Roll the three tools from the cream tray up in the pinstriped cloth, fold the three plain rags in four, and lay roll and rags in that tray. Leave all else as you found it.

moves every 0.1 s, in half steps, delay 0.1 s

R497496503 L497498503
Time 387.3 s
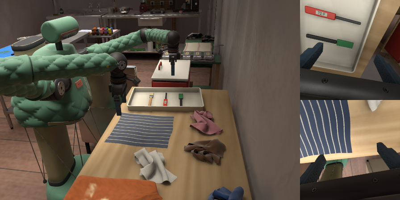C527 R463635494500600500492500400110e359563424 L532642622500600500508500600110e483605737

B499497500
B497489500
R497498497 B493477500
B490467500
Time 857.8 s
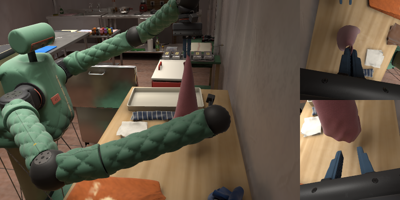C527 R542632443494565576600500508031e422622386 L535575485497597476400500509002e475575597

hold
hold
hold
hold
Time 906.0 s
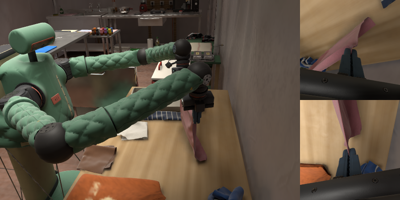C527 R542631454503598518600495509002e427603392 L537632520502595469578518561002e484620645

hold
hold
hold
hold
Le501488493
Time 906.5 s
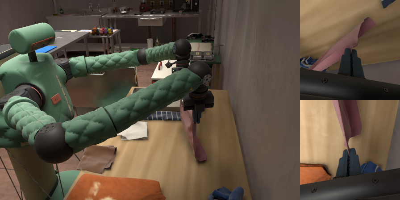C527 R542631454503598518600495509002e427603392 L537632520502595469578518561002e484620645

L496496505e497462500
Le493444505
L496494505e492440504
Le493442496
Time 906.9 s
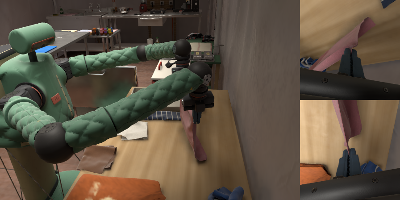C527 R542631454503598518600495509002e427603392 L537632520502595469578517560002e482608648

Le492444494
L501496506501500498500e490442494
Le489442491
L498494506e489444488
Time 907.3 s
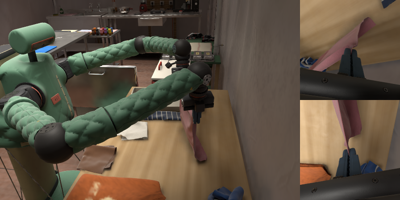C527 R542631454503598518600495509002e427603392 L537633520503595469578517560002e479595650

Le493460486
hold
hold
hold
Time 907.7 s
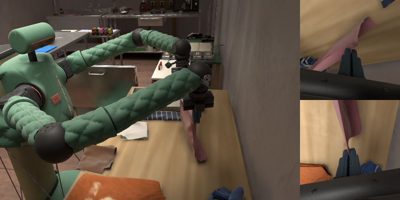C527 R542631454503598518600495509002e427603392 L537632520503595469578517561002e477588650

hold
hold
hold
hold
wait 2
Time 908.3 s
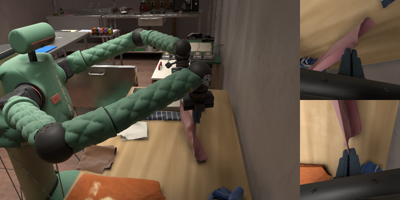C527 R542631454503598518600495509002e427603392 L537632520503595469578517561002e477588650

R493498502 L493500505
R486502501501500498500 L486502504500502500500
R474508499500500497500 L475508502498504499500
R463512498500500497500 L466512500498504499500
R456518497501500496500 L459518499497504497500
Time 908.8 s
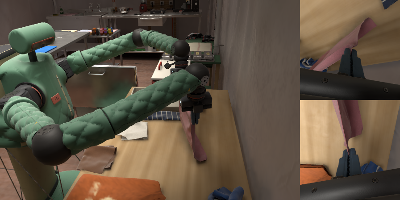C527 R539633454505598517599494508002e423605389 L534634520503595468579517559002e477590652

R453520497 L454520498497504497500e501518511
R450522497500500497500e472516477 L452524499496506499500e502516507
R449524499500500497500e468514476 L452524499496506499500
R450524497503498497500 L452524502496506499500
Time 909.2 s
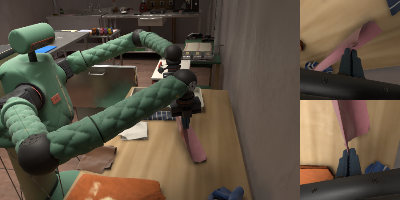C527 R529638453508598517599491508002e414608382 L525639519503594465581518556002e476592657

R452524499503498497500 L453522500497506497500
R452526499 L453524500497506497500
R450526497500500497500 L452526499495506496500
R450526497 L453526500495508496500
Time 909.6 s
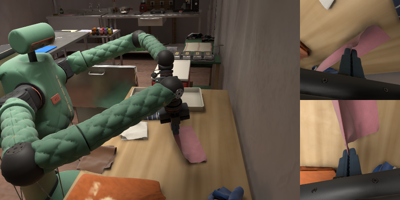C527 R519644452510598518599489509002e406612376 L515645518504592462583518552002e475595661

R450526497501500498500 L453524500495508496500
R450528497501500498500 L453524500494508498500e502520507
R450528497500500497500 L453526500494508498500
R453526497e469510484 L454524498497508497500
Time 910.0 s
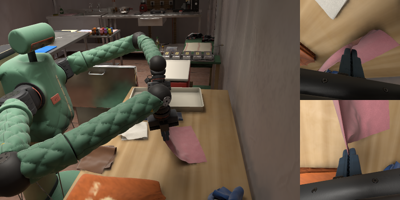C527 R509651451512598518599487509002e397615372 L506651517504591458587518546002e474598664

R451526496 L455526501497508497500
R450526497 L453526500497508497500
R450526497 L455524501498506496500
R454524498 L459522499498506496500
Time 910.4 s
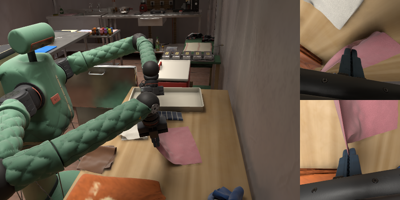C527 R499657450512598518599486508002e388618368 L497657517503589455589517541002e474601666

R460520498 L463518501497506497500
R472514500 L472512503498504499500
R482508500 L483506502
R490500502 L490500502
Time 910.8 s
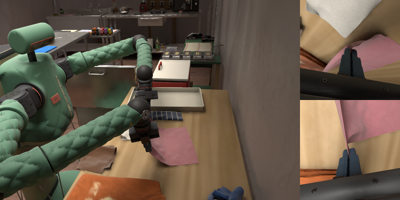C527 R493661450512598518599486509002e384619366 L491661516504588454591516538002e474603667

R493498502
hold
hold
hold
